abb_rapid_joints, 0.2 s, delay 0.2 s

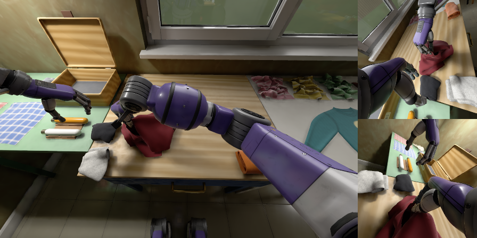R joints 85 1 -72 95 41 -72 27, 443 204 903, 2 3 -100, 55 83 4, 1, tips 14 36 126, 19 52 126, 4 51 127, -13 47 121. L joints 125 86 -101 103 108 -64 -39, 437 374 962, -9 11 -99, -61 78 14, 60, tips 15 -9 124, 21 -85 126, 4 -84 126, -13 -85 122. Torso joints 420. Base. Head 0 53. Camera 165 0 1293, 61 0 -79, 0 -100 0
T_ROB_R: MoveAbsJ [85.1,1.4,-72.3,94.8,40.7,-71.6,27.1], vmax, fine, tool0;
T_ROB_R: g_MoveTo 0.7;
T_ROB_R: Set_thumb [13.9,35.8,126.4];
T_ROB_R: Set_index [19.2,51.7,125.9];
T_ROB_R: Set_middle [4.1,51.2,127.2];
T_ROB_R: Set_ring [-12.9,46.9,121.4];
T_ROB_L: MoveAbsJ [125.2,85.8,-101.1,103.2,108.0,-63.6,-39.5], vmax, fine, tool0;
T_ROB_L: g_MoveTo 59.8;
T_ROB_L: Set_thumb [15.0,-9.5,124.5];
T_ROB_L: Set_index [21.2,-84.6,125.8];
T_ROB_L: Set_middle [4.1,-83.9,125.8];
T_ROB_L: Set_ring [-12.8,-85.3,121.7];
Set_torso [420.2];
Set_base [0.0,0.0,0.0];
Set_head [0.0,52.6];

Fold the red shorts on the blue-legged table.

T_ROB_R: MoveAbsJ [89.3,6.3,-67.2,103.4,43.3,-76.5,30.7], vmax, fine, tool0;
T_ROB_R: g_MoveTo 0.0;
T_ROB_R: Set_thumb [17.5,64.9,115.5];
T_ROB_R: Set_index [19.8,38.5,121.0];
T_ROB_R: Set_middle [4.8,40.9,121.9];
T_ROB_R: Set_ring [-12.8,46.4,121.1];
T_ROB_L: MoveAbsJ [125.1,85.8,-101.2,103.2,108.0,-63.5,-39.5], vmax, fine, tool0;
T_ROB_L: g_MoveTo 59.5;
T_ROB_L: Set_thumb [15.1,-9.7,124.5];
T_ROB_L: Set_index [21.2,-84.4,125.8];
T_ROB_L: Set_middle [4.1,-84.0,125.7];
T_ROB_L: Set_ring [-12.8,-85.1,121.7];
Set_torso [421.0];
Set_base [0.0,-0.2,0.0];
